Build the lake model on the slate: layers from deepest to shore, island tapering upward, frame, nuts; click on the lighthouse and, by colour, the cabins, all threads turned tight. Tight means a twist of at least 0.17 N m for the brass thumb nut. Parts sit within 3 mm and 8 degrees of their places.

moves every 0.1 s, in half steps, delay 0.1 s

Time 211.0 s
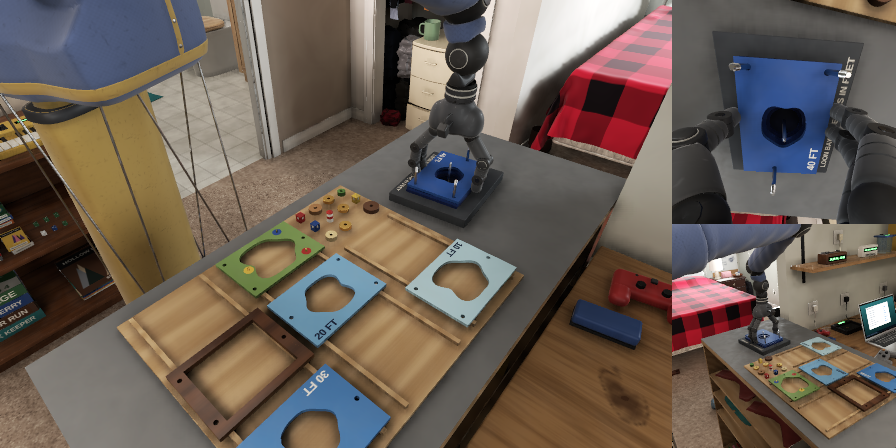C539 R555628453499600501419499559115t500431677i515568678m485568679e478489395

Rt500498500i500503500m500503500
Rt500497500i500504500m500504500
Rt500494500i500505500m500505500
Rt500495500i500503500m500503500
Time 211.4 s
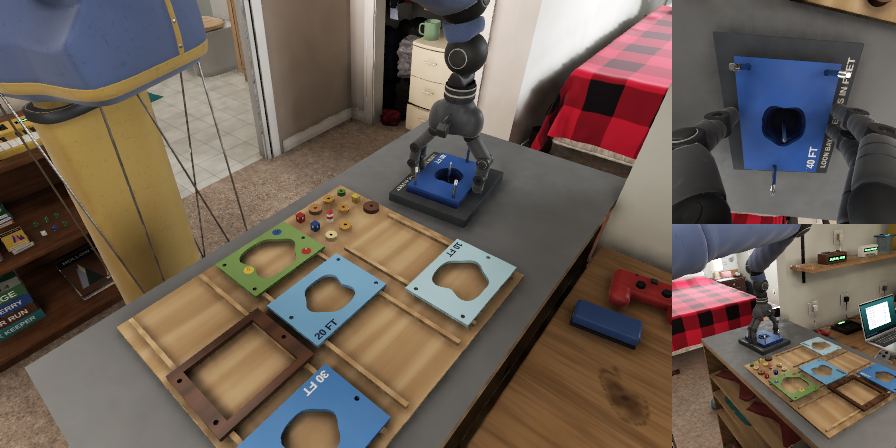C539 R555627453499600501419499559121t500428677i515572678m485572679e478489395

Rt500498500
hold
hold
hold
R498484503
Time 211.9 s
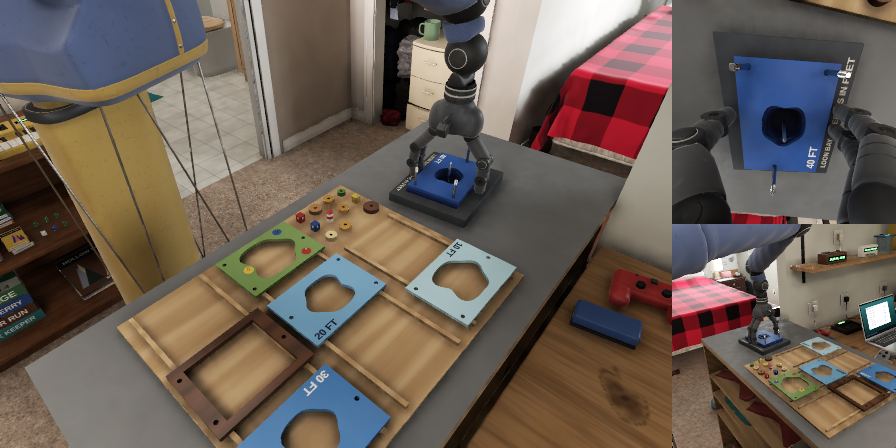C539 R555627453499600501419499559128t500424677i515575678m485574679e478489395

R499466502
R499440502
R497422498e491448496
R489422481e483450482
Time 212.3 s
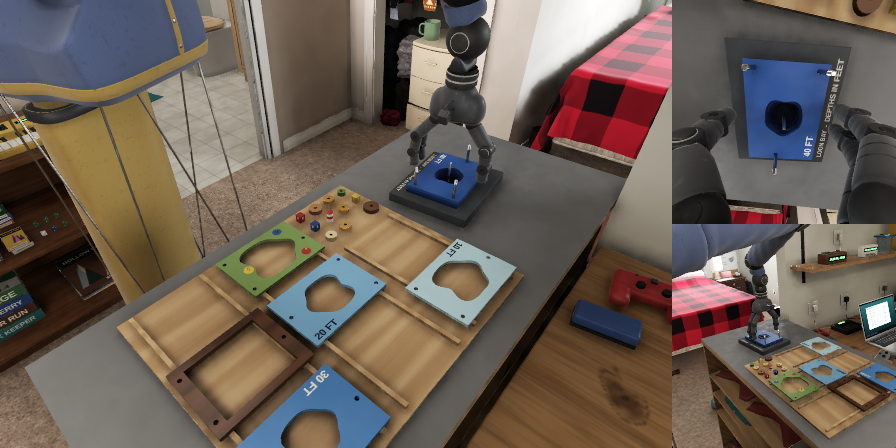C539 R555618452500600501419499559128t500424677i515575678m485574679e477485394

R477436459e471460460
R462464427e461476439
R451486403499502502500e451486422
R445496394502504501500e446490419
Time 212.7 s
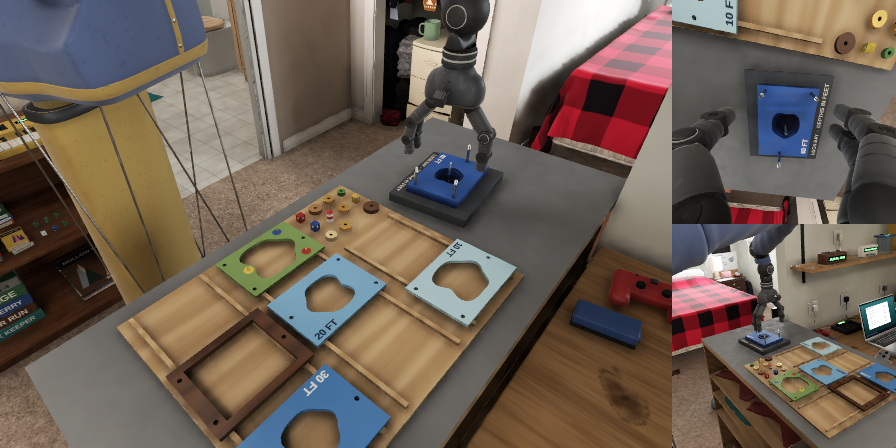C539 R547608437500600500420500560128t500424677i515575678m485574679e466473380

R445496394502504501500e441496418
R443496393499504502500e439498422
R443498393e437494428
R445498394499502502500
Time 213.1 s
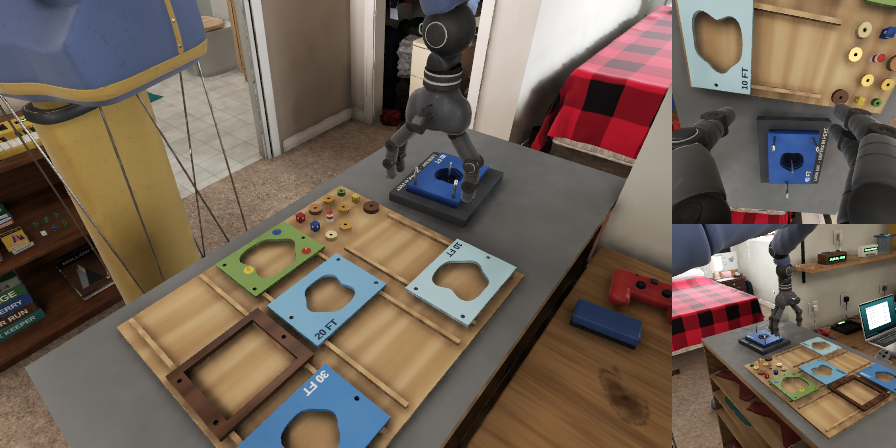C539 R536607416499600501421499562128t500424677i515575678m485574679e456471366

R444498392499504502500
R443498393
R441498392500502500500e427494440
R441498392500504500500
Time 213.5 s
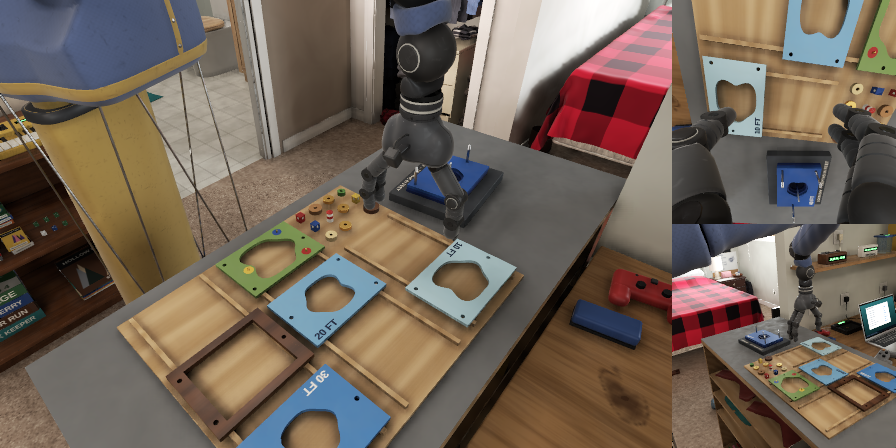C539 R522608388499600501422499563128t500424677i515575678m485574679e435470347

R444494392e422518440
R442496395499502502500e421536438
R443498393497504501500e422526447
R443498391e428510457
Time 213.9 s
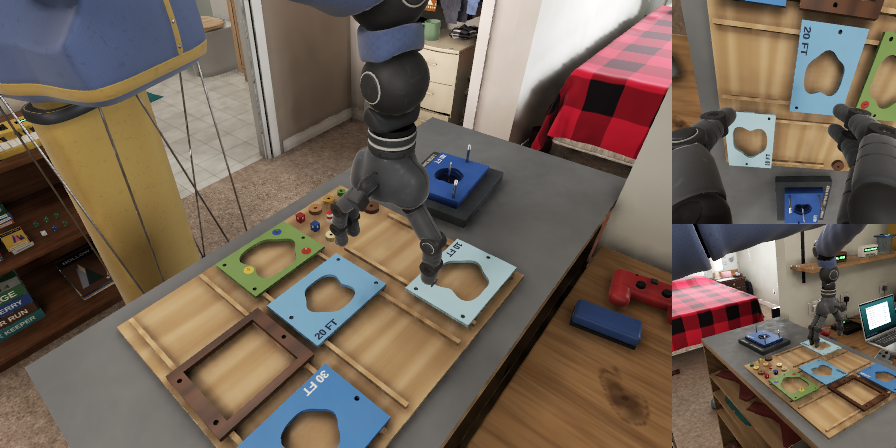C539 R511607367499600502424498565128t500424677i515575678m485574679e421472336

R443496393499502502500e425520458
R443498393499504502500e425538458
R443500391e426530463
R443496393498504499500e434512473
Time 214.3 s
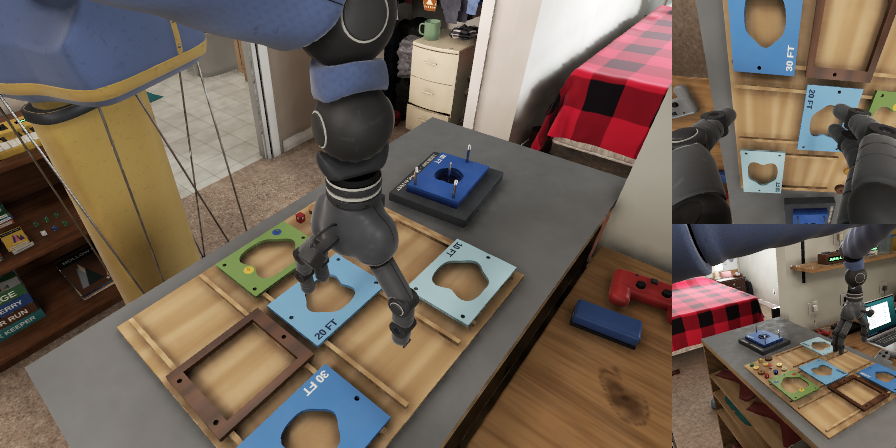C539 R499608342499600501425498567128t500424677i515575678m485574679e403477326

R444498396e442508479
R448512401
R454534413499502502500e463540483
R467558438e478560486
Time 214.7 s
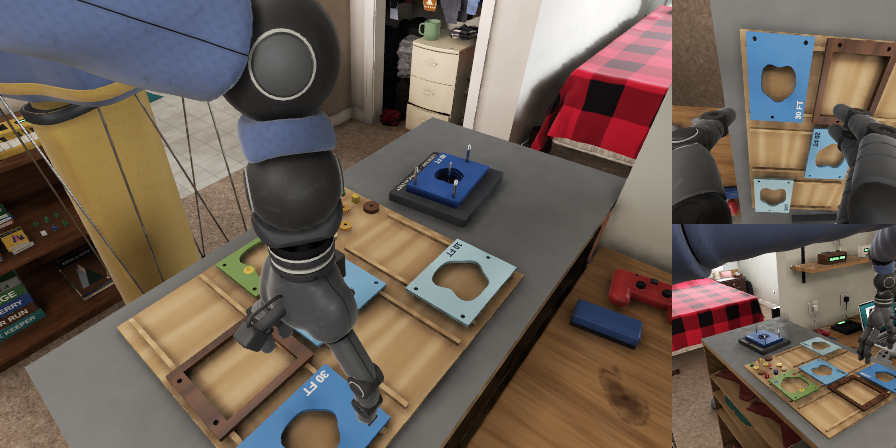C539 R486612317499600502427498568128t500424677i515575678m485574679e386482320

R481568464497502501500
R489556483
R497532498
R497514505
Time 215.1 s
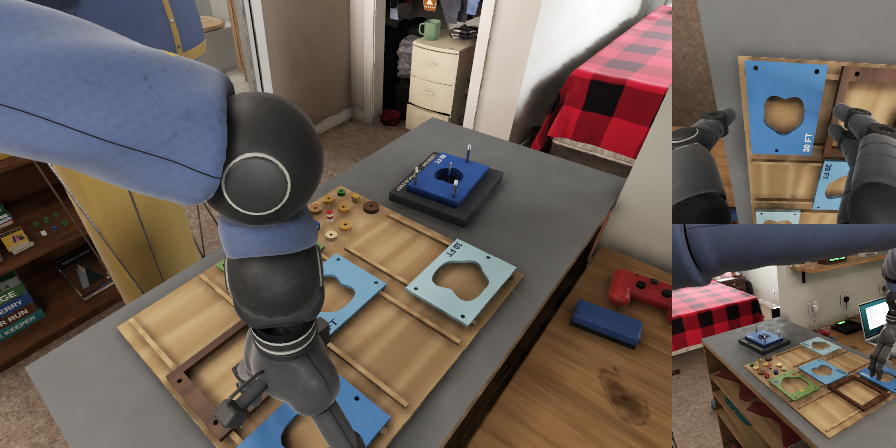C539 R483624312499600501427498569128t500424677i515575678m485574679e386489319

hold
hold
hold
hold
hold
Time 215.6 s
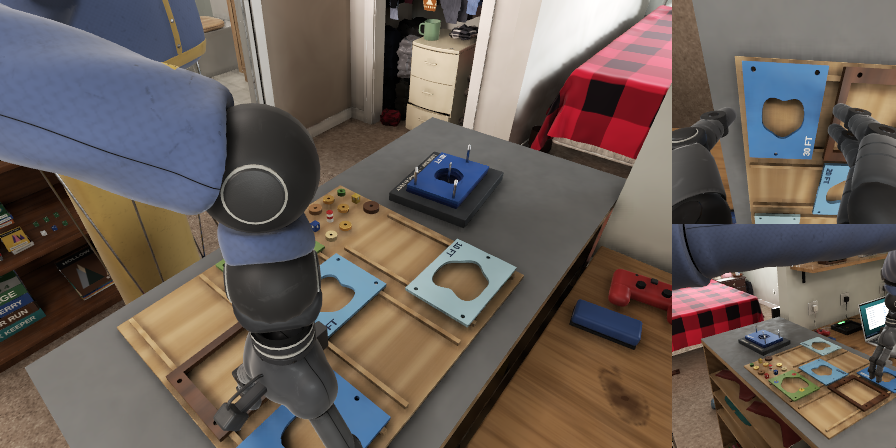C539 R483625312499600501427499569128t500424677i515575678m485574679e385490319

R499496504
R501496506
hold
hold
hold
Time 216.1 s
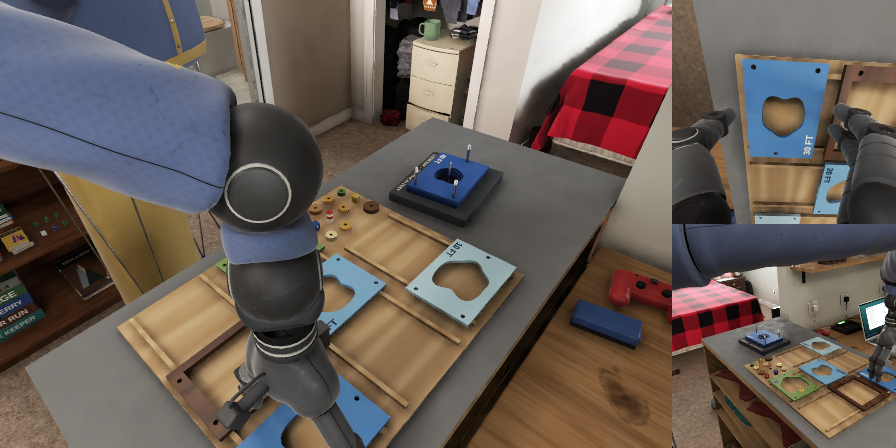C539 R483625312499600501427499569128t500424677i515575678m485574679e386490319

R502508501
R504520501500498500500
R504526501
R504526501
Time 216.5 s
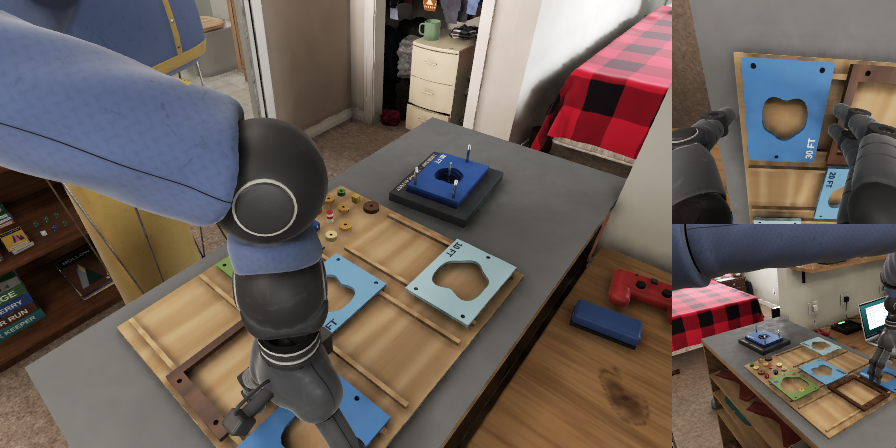C539 R484628312499600501427499568128t500424677i515575678m485574679e387492319

R501524503
R498518503
R499506502
hold
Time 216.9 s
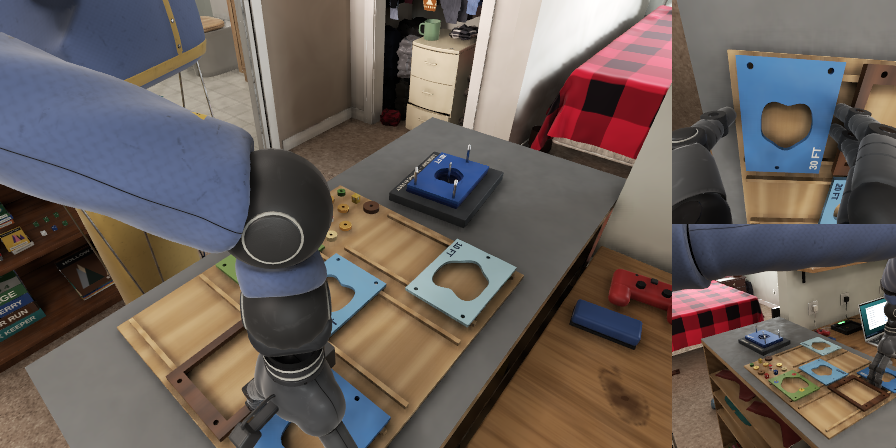C539 R484633312499600501427498568129t500424677i515575678m485575678e389495320

hold
R496500507t500509500i500492500m500493500
R493500510t500513500i500489500m500489500
Ri500489500m500489500
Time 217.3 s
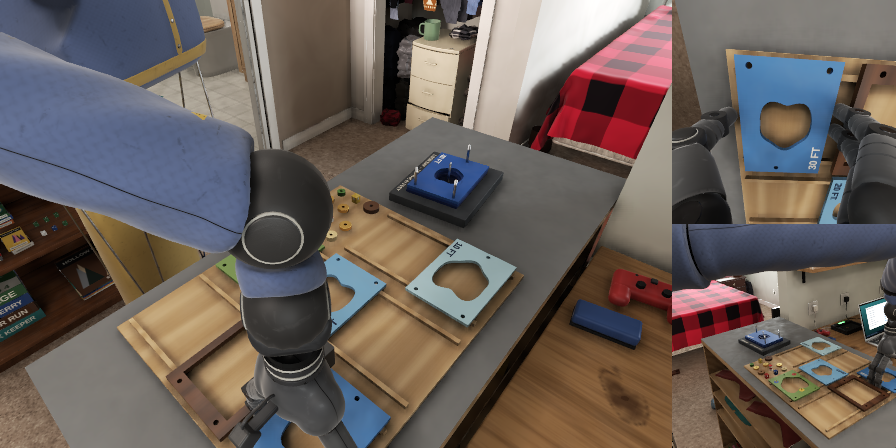C539 R484633312498600501427498568122t500428677i515572678m485572678e389495320

R498498503t500501501i500497501m500498501
R499486502t500513502i500489502m500489502
R499468502t500526501i500479502m500480502
R502438508t500531500i500477501m500477501e493472500
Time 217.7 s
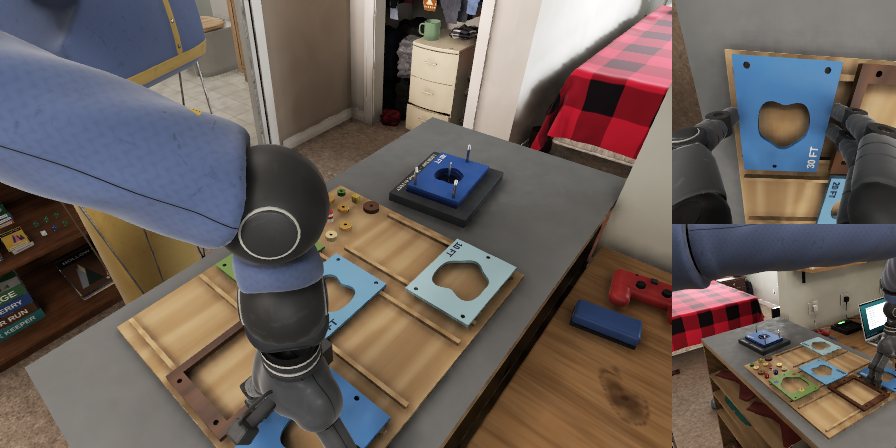C539 R484632312499600501427498568115t500431677i515568679m485568679e388494319

R505416518t500533498i500475500m500475500e490460501
R515410539500498500500i500474500e504462505
R528422559e522468510
R541448584e545480515
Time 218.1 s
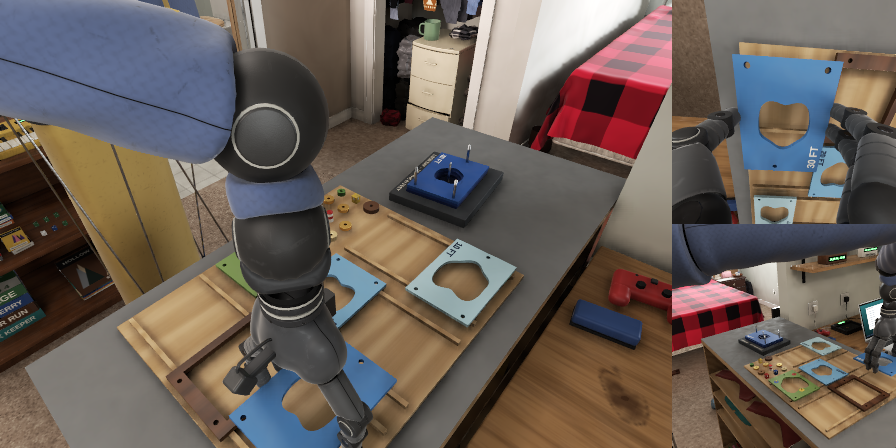C539 R486615318500600501426499567114t500432677i515568679m485568679e386486319

R550472602502498501500e557492518
R555490610500496500500e565500521
R555496613e572502526
R555496613500498500500e578506530
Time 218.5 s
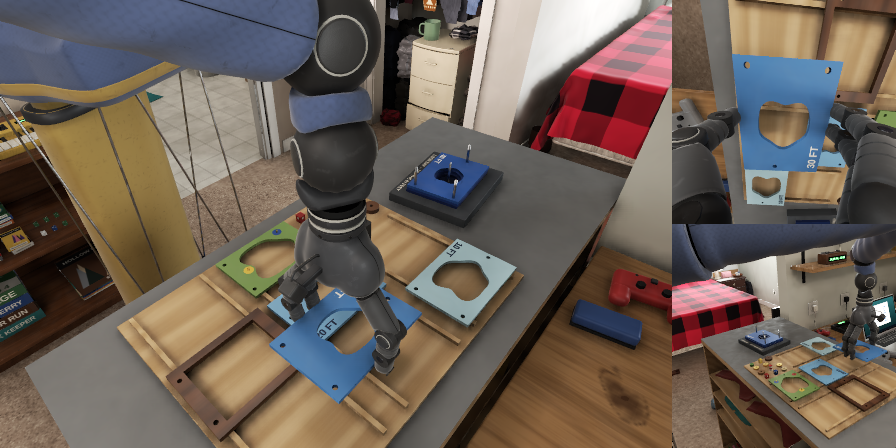C539 R499610343499600500425499566114t500432677i515568679m485568679e401482325

R555494613502498501500e579508533
R554494614503496499500e575502535
R552496613
R554498614500498500500
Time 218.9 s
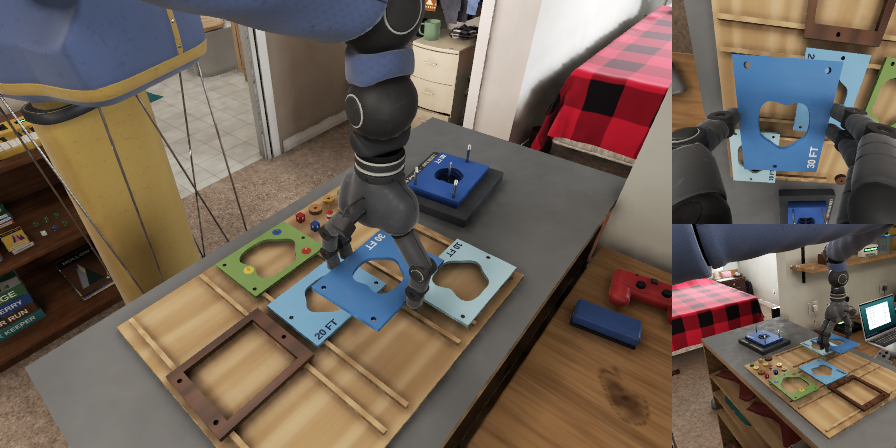C539 R510610364499600501424499565114t500432677i515568679m485568679e413482330

R554498612500498500500
R555496613501496498500e582504554
R554496612
R554496614501498498500
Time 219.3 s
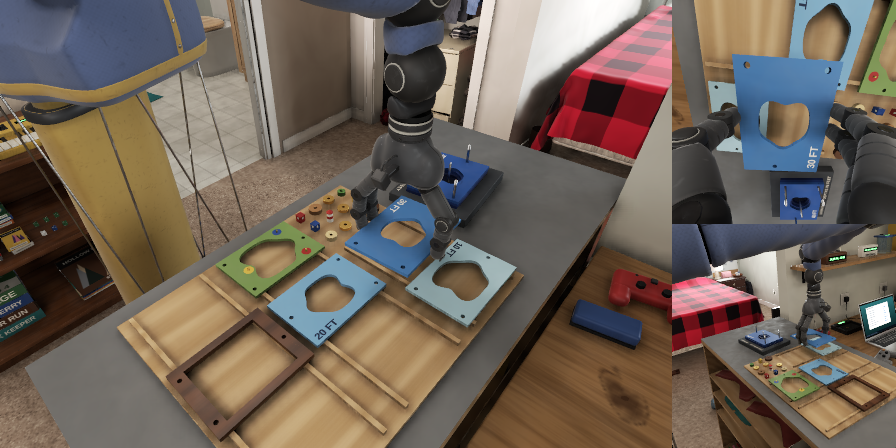C539 R522610388499600500422499563114t500432677i515568679m485568679e431483341

R554498612500498500500
R555496613500496500500e578508570
R555496613e574508573
R554496612501498498500e572512576
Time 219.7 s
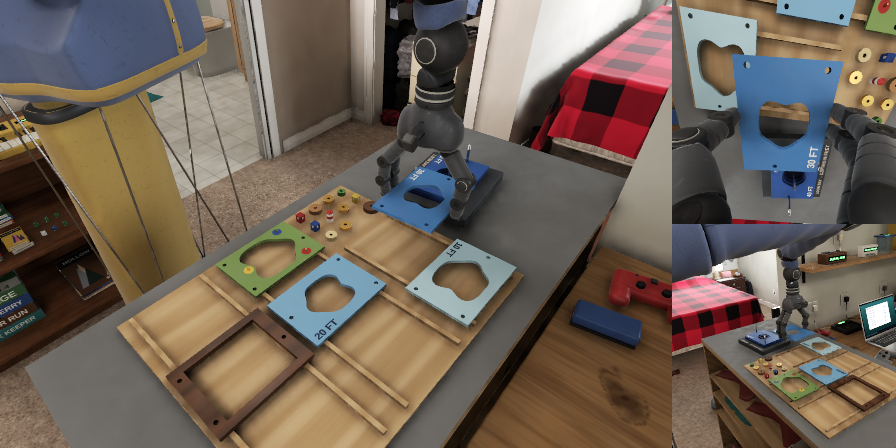C539 R535610412499600500421499562114t500432677i515568679m485568679e449484355

R552496613501498498500e568512578
R554496614501496498500
R553498609
R548500598
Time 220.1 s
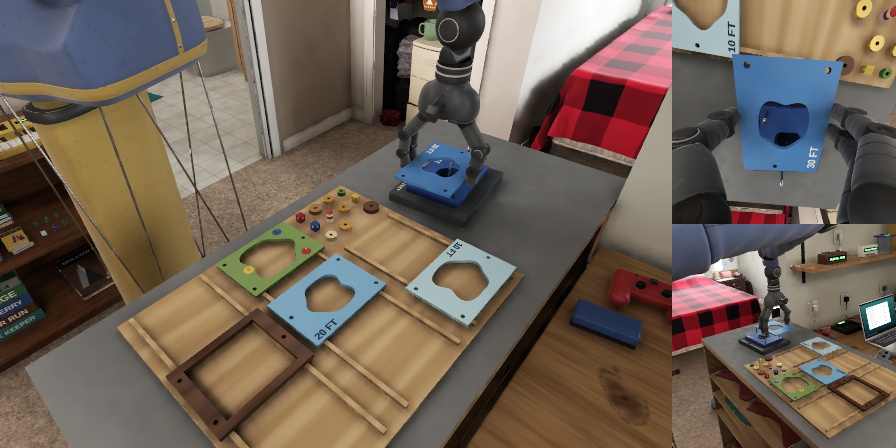C539 R549610440499600501420498560114t500432677i515568679m485568679e468487378

R541506587500498500500
R527512558
R512516532
R502508511499500497500
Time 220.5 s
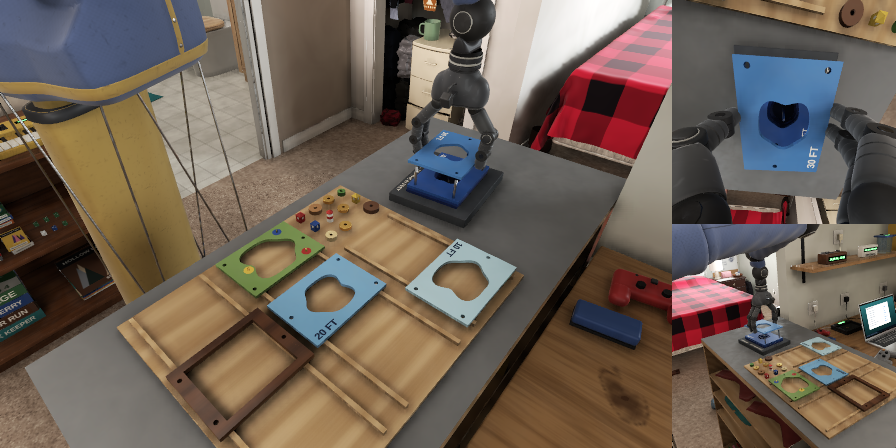C539 R555613453498600501419498559114t500432677i515568679m485568679e475490390

R499500502
hold
hold
R499498504
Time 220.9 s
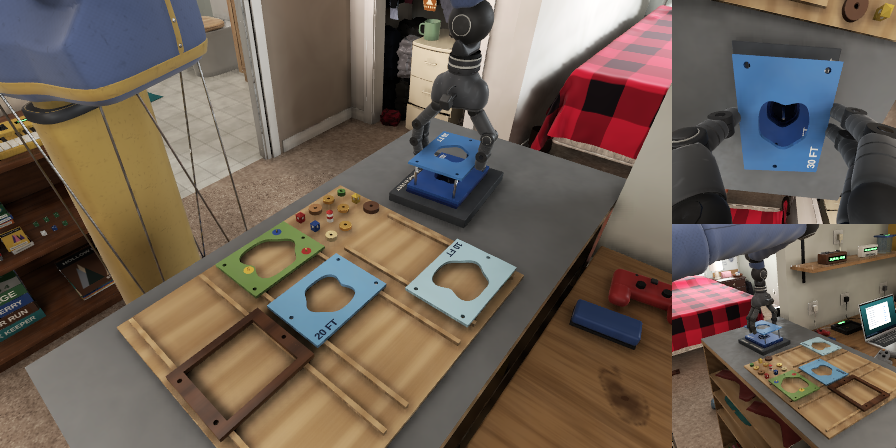C539 R555614453499600501419499559114t500432677i515568679m485568679e475491390

R499500504
R501504503
R501506503e504506508
R499504502e502502504
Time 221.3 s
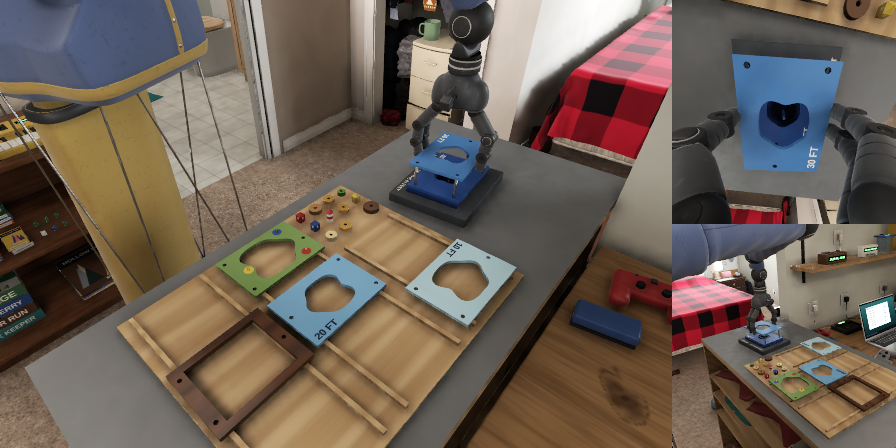C539 R556615453499600501419499559114t500432677i515568679m485568679e475491390

R498502503
R498504503
R498504503
R499504502
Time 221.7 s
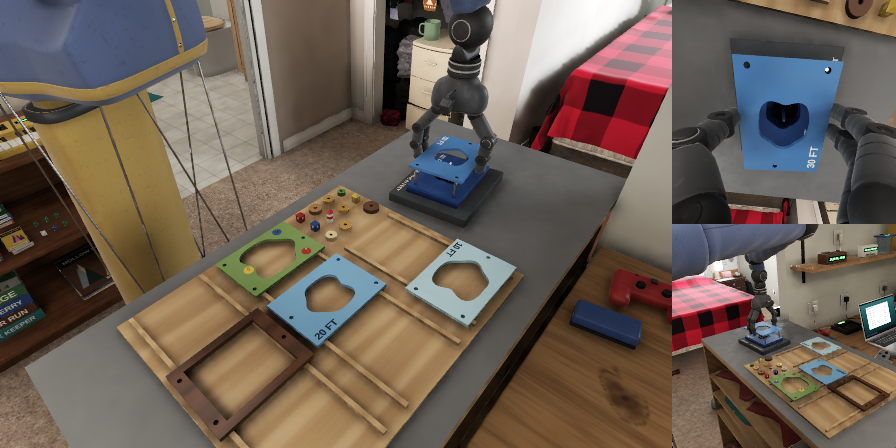C539 R556616453499600501419499559114t500432677i515568679m485568679e476491390

hold
hold
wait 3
R496498502
hold
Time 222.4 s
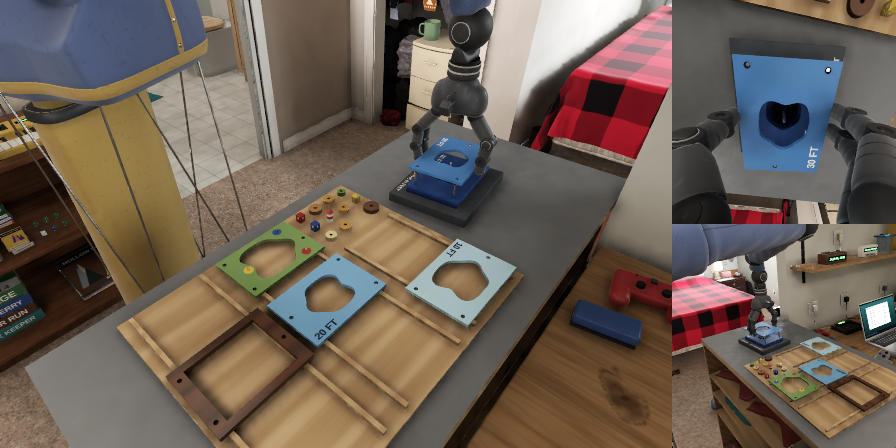C539 R556617453499600501419499559114t500432677i515568679m485568679e476492390

hold
hold
R499506502
R499518502
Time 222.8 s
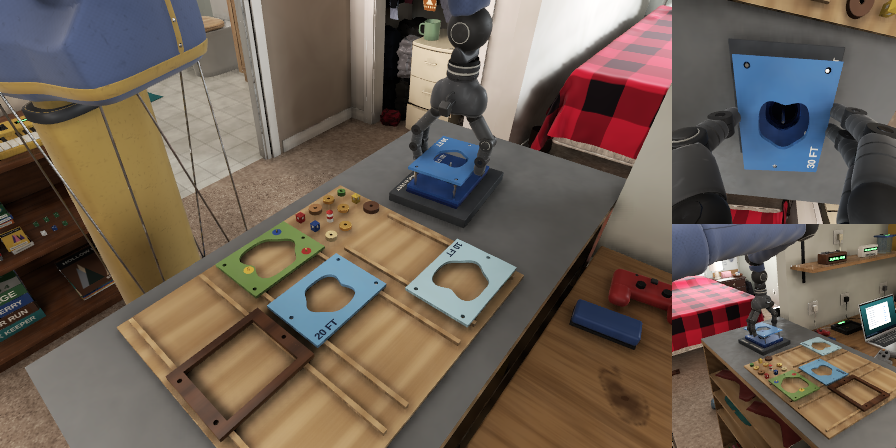C539 R555617453499600501419499559114t500432677i515568679m485568679e476492390

R498528503
R499532504
R501528503
R499520502t500524500i500481501m500481501
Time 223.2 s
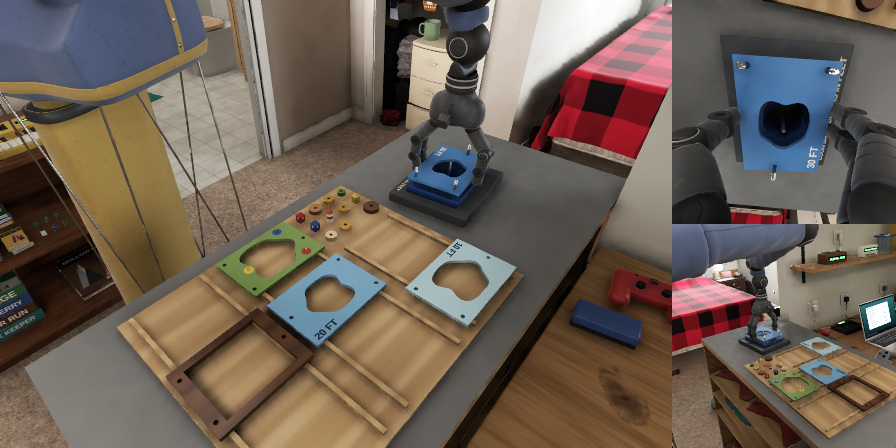C539 R555624453499600501419499559114t500432677i515568679m485568679e476496391

R498510503t500508501i500493501m500494501
Rt500499500i500501500m500501500
Rt500498500i500502500m500502500
Rt500498500i500503500m500503500
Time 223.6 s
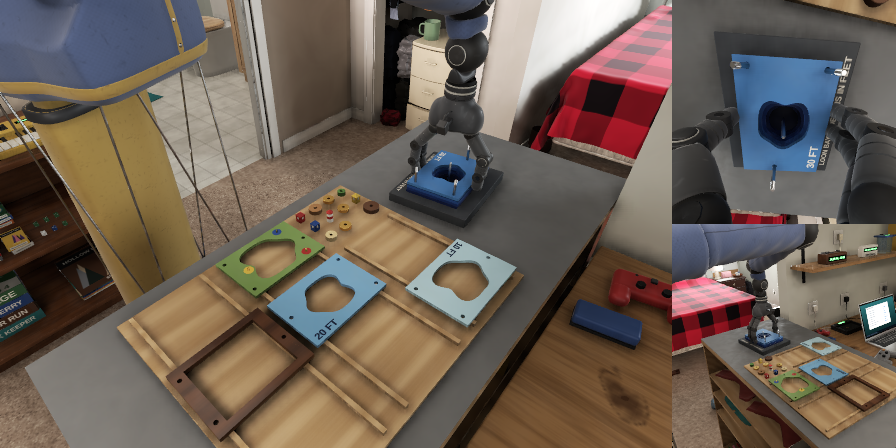C539 R555626453499600501419499559117t500430677i515569679m485569679e477498391

Rt500497500i500504500m500504500
Rt500494500i500505500m500505500
Rt500496500i500503500m500502500
Rm500501499
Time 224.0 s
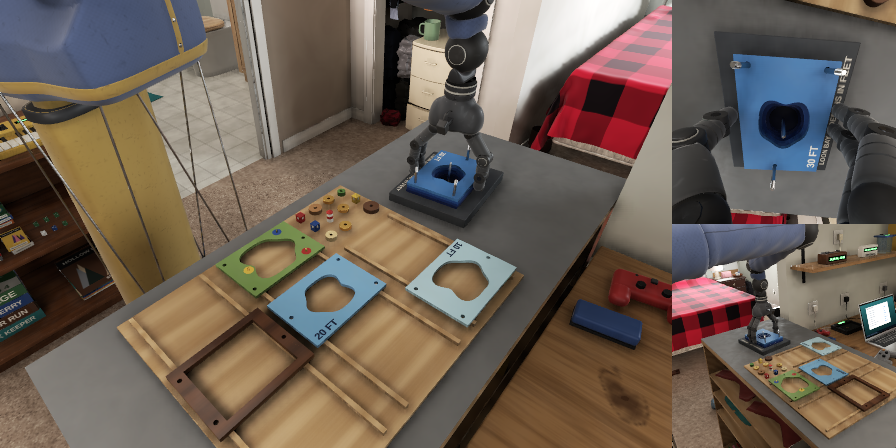C539 R555626453499600501419499559128t500424677i515574679m485574679e476498391

hold
Ri500500499
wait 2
R499484502
R499466502
R497440501
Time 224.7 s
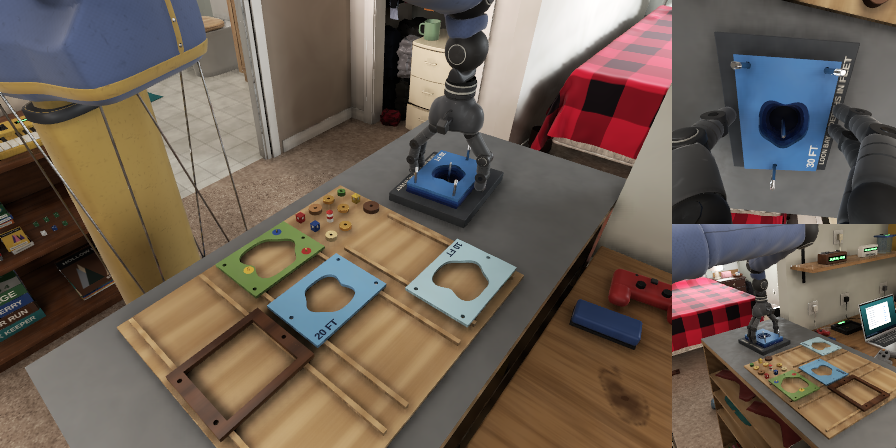C539 R555624453499600501419499559128t500424677i515574678m485574678e476496390

R491424496e490452489
R477428477500502500500
R460444455
R442470431501504503500
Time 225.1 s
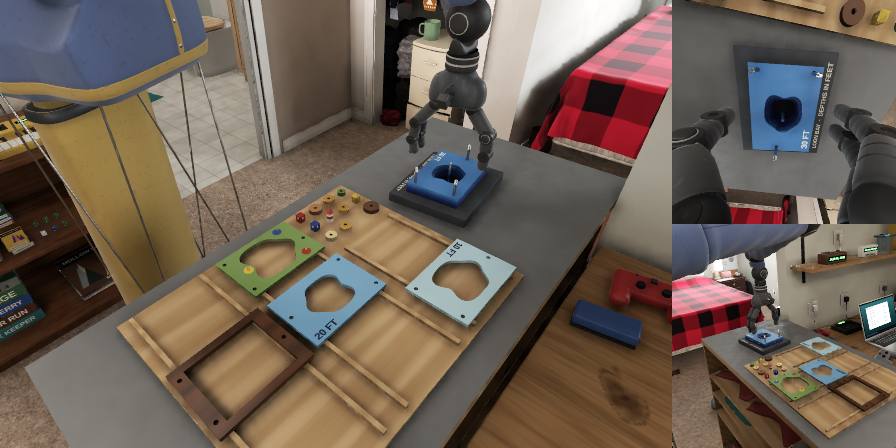C539 R552610449500600500420500560128t500424677i515574678m485574678e471486382

R429490415501504503500
R423498406500504500500e432494407
R420498407500504500500e428492412
R419498409499504502500
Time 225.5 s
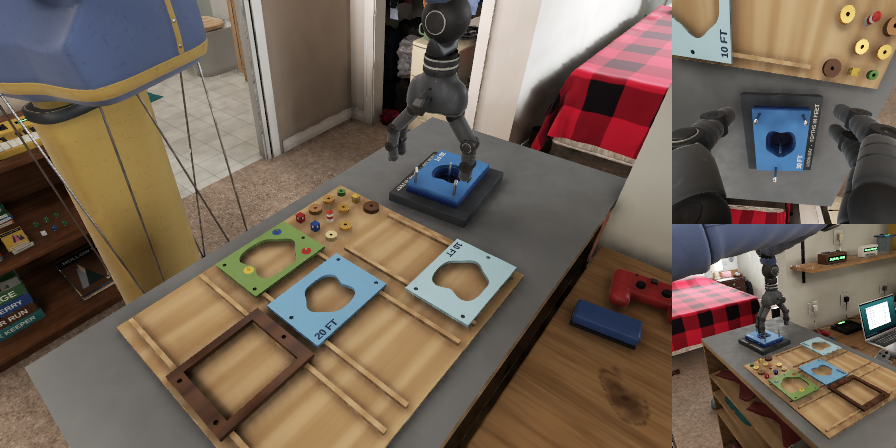C539 R536607430500600501422500562128t500424677i515574678m485574678e455483362

R420498407501504503500
R420498407501504503500
R421498405499504502500e414498427
R422498408499504502500e411496432
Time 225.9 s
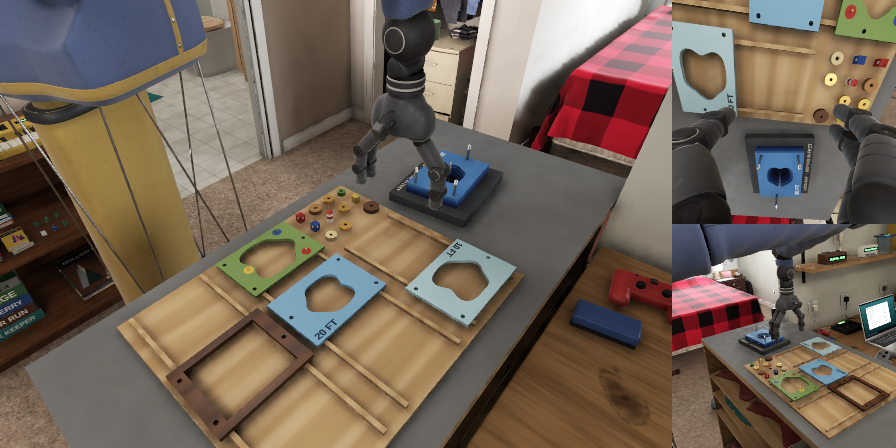C539 R518608409500600501424499564128t500424677i515574678m485574678e436483344

R420496407499504502500e409494438
R420498407499504502500
R423500409499504502500
R426516413499504502500
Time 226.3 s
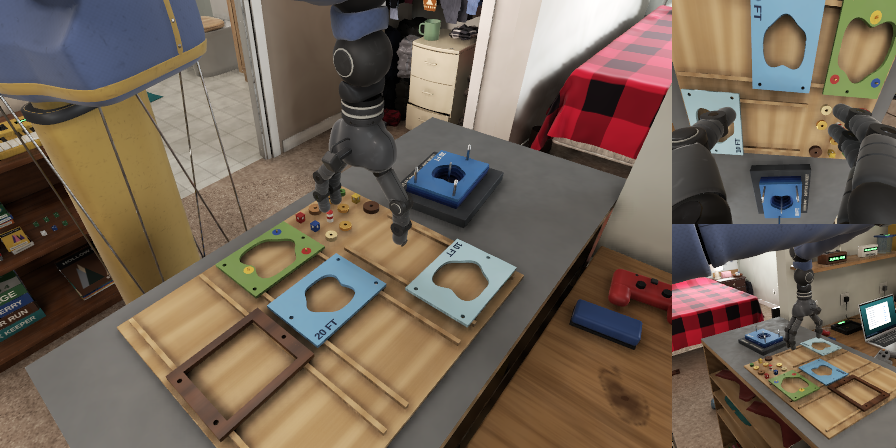C539 R501607388500600501426499567128t500424677i515574678m485574678e414483330

R435532424e423518461
R452554445499502502500
R471568467
R487558487
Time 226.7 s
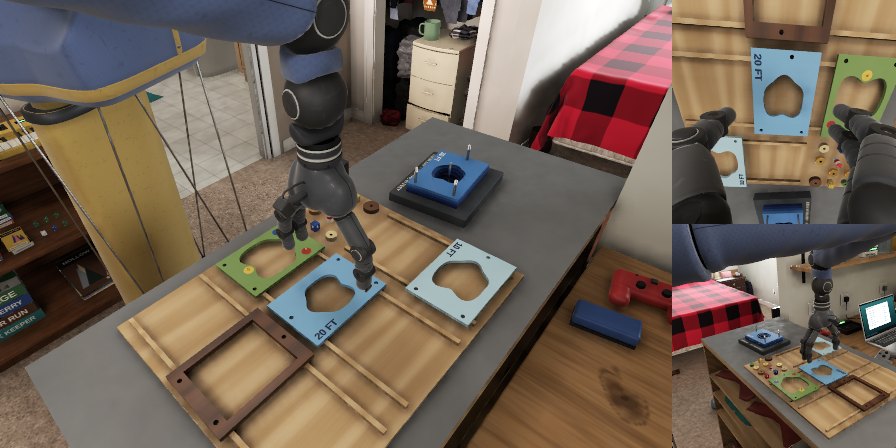C539 R488617373499600501427499568128t500424677i515574678m485574678e402489324

R495538497
R496514502
hold
hold
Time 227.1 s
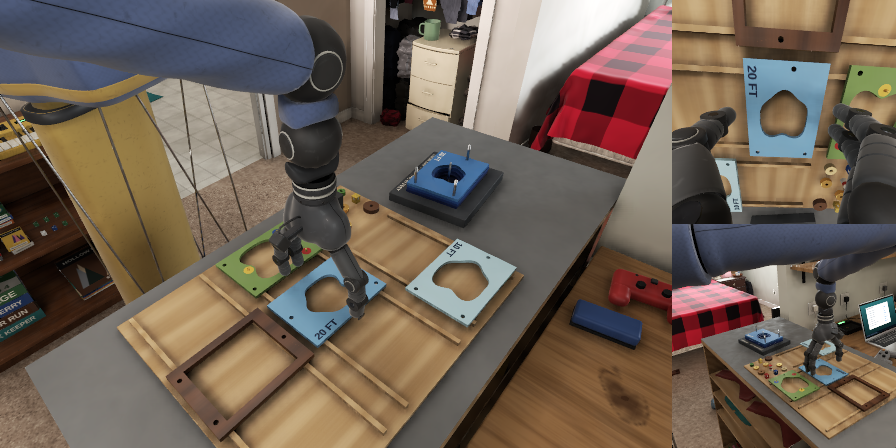C539 R487625371499600501427498568128t500424677i515574678m485574678e402492324

hold
R501498503
hold
R502498504
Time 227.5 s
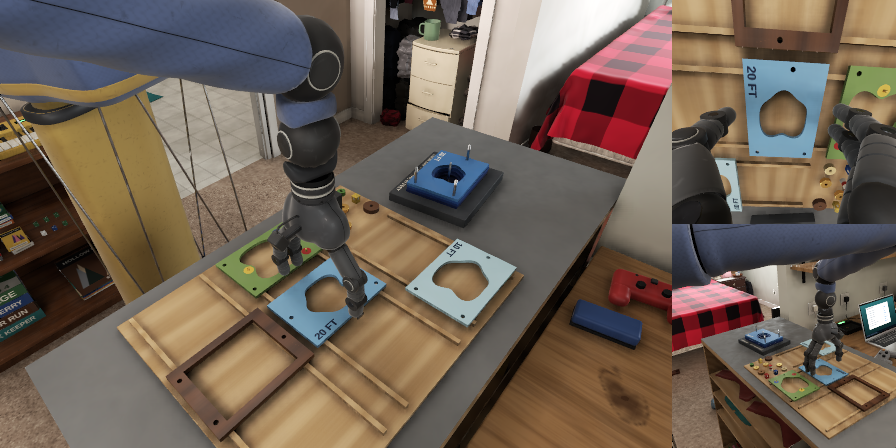C539 R487625371499600501427499568128t500424677i515574678m485574678e402492324

hold
hold
hold
R499508502
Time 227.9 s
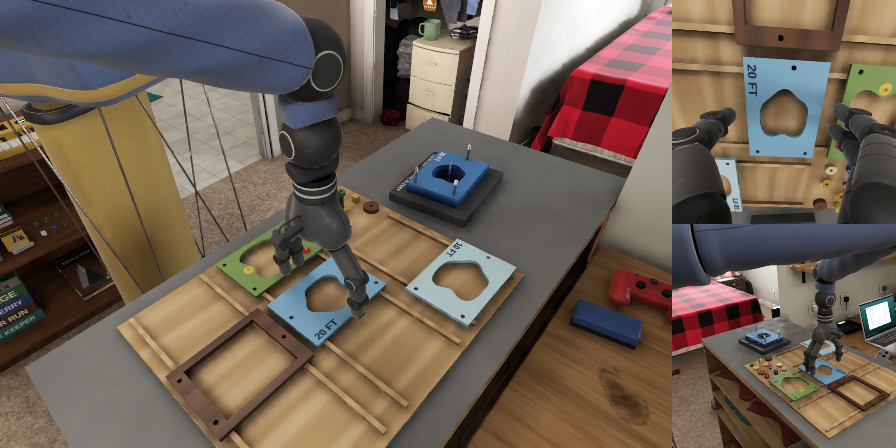C539 R487625371499600501427499568128t500424677i515574678m485574678e403492324

R498520503
R498528503
R498530503e506518502
R498526503e504514501
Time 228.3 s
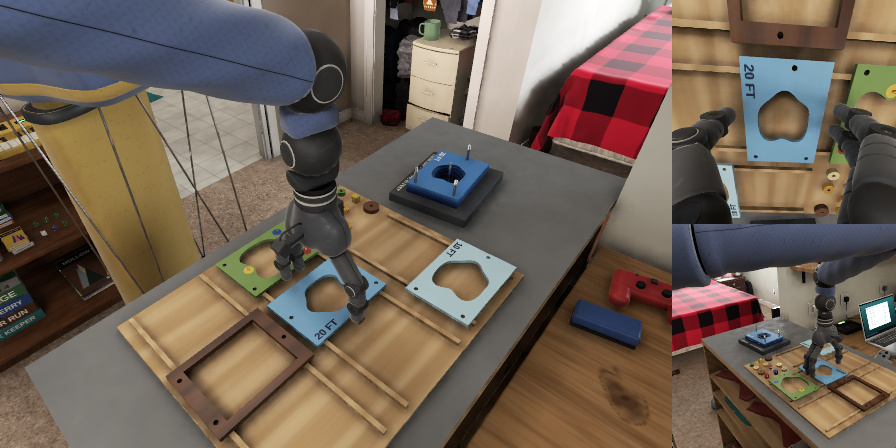C539 R487629371499600501427499568128t500424677i515574678m485574678e404494324

R498518503t500504499i500495500m500495500e501510498
Rt500512499i500487500m500488500
R498502503t500512500m500488500
Rt500507500i500494500m500494500
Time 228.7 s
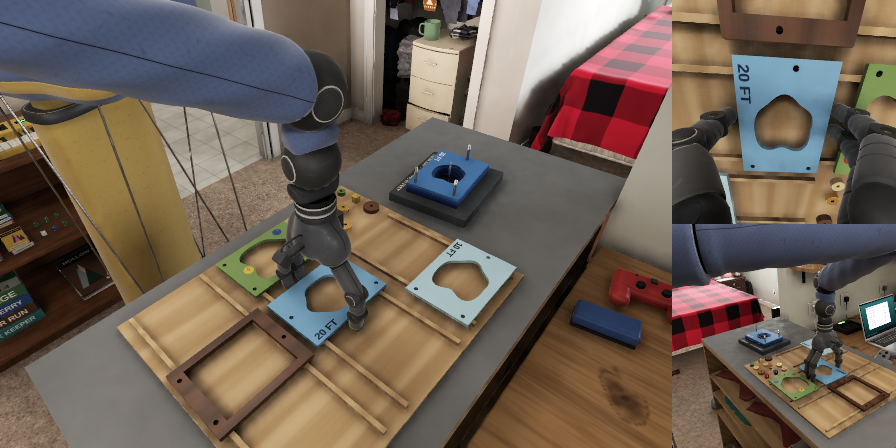C539 R487633371499600501427499568120t500428676i515569678m485570678e405496325

Rt500504502i500495501m500495501
Rt500516503i500486502m500486502
Rt500529501i500476501m500477501
Rt500532500i500474501m500474501
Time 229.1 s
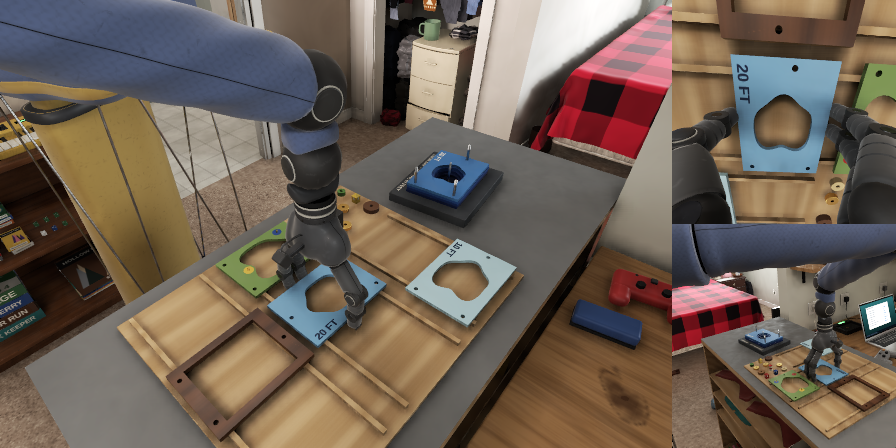C539 R487633372499600501427499568116t500429677i515567678m485567678e405496325

R499500502t500534499i500472500m500472500
R499488502
R499470502
R503438507500502500500
R507414514500510500500
